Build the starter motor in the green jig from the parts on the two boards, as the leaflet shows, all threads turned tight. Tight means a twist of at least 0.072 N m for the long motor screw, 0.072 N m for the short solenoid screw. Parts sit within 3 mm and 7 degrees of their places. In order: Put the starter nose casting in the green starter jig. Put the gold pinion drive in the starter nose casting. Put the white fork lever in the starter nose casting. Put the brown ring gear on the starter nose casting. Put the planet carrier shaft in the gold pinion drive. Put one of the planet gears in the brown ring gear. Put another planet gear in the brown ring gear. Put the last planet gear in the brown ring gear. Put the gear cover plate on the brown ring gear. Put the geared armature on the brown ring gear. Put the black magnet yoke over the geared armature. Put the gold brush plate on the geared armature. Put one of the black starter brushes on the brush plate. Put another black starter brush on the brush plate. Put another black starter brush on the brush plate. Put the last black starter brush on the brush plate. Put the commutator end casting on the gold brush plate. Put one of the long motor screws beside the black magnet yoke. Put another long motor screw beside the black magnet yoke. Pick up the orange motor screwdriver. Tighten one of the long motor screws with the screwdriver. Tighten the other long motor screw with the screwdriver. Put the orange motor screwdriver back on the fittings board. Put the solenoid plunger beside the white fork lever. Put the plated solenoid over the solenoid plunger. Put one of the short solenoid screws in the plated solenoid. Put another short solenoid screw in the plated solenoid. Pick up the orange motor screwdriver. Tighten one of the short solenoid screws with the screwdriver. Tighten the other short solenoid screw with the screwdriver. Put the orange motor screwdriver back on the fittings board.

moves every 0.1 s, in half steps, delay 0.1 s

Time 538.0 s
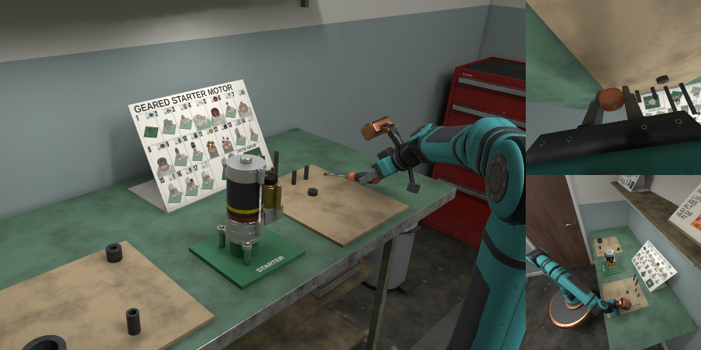C526 R581651560451570551427499431032

R507534492
R504526493
R503514495500500500500
hold
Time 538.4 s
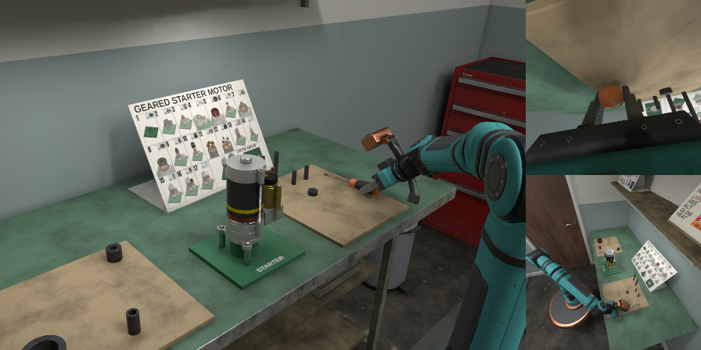C526 R582658559452571551427500431032

hold
hold
hold
R501498498500500500518
hold
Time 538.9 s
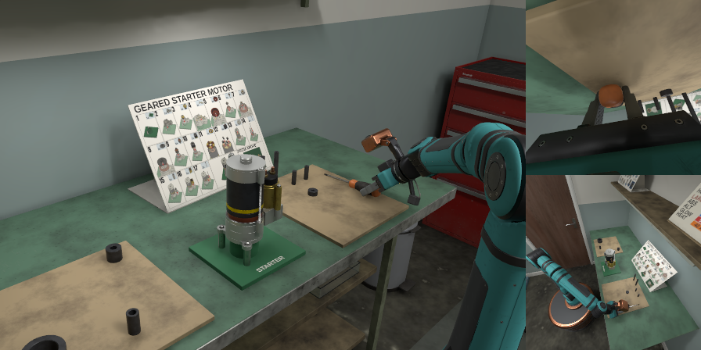C526 R582658558451571551427500431032

hold
hold
hold
hold
R499484497
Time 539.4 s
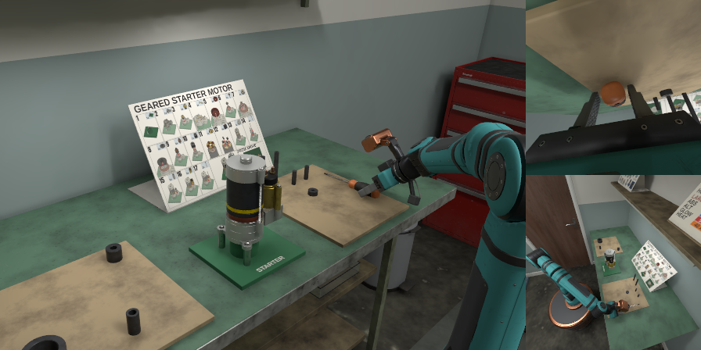C526 R582658559451571551427500431050

R499470497500498500500
R501442494498488495500
R503422490493476487500
R506414485488456477500
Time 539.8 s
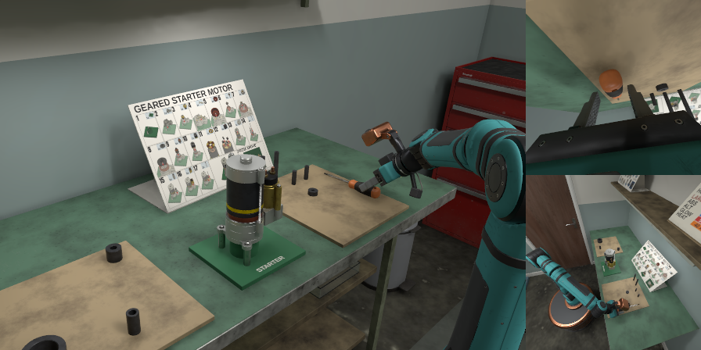C526 R582652558451572549430501428050

R507416479483436468500
R514414476482424463500
R517406473481420460500
R519406474487422458500
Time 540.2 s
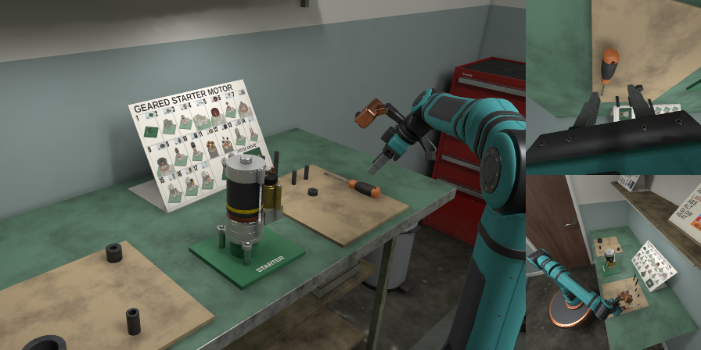C526 R584636555453586521465504407050

R520410477492422457540
R521418479499422456540
R520424484505422457540
R518430487509424459526
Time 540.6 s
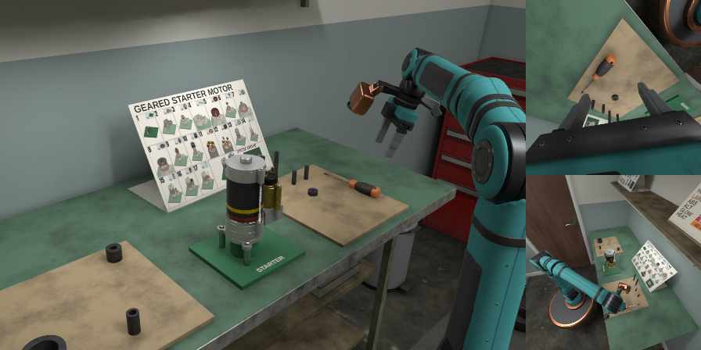C526 R588620551475597500515504401090

R516434488508430461500
R514448492506446469500
R508462493504464480500
R505480496503482490500
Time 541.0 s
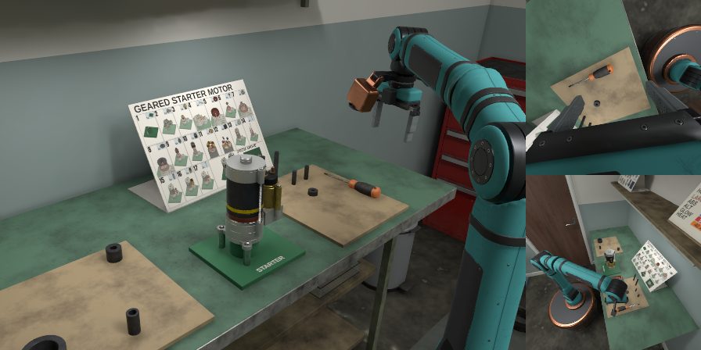C526 R590609550497600499554501416110

hold
hold
hold
hold
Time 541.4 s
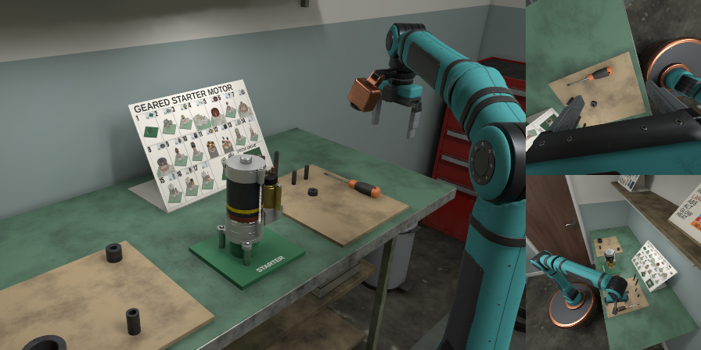C526 R591608549500600500558500419110

hold
hold
hold
hold
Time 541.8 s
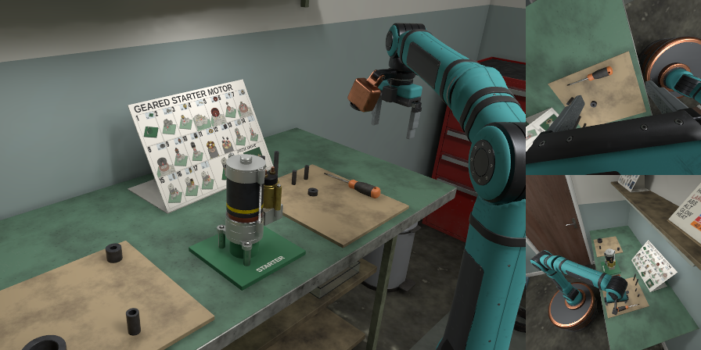C526 R591608549500600500558500419110

hold
hold
hold
hold
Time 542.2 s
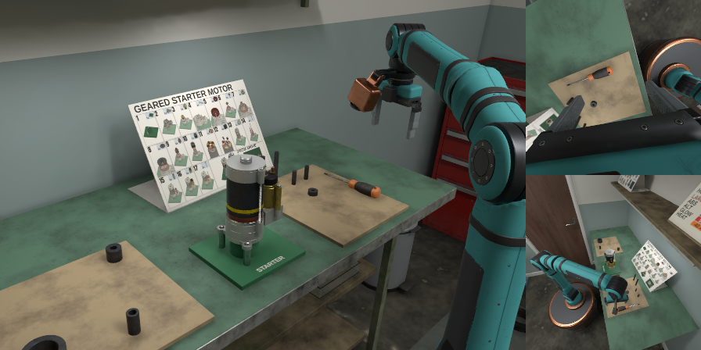C526 R591608549500600500558500419110

done
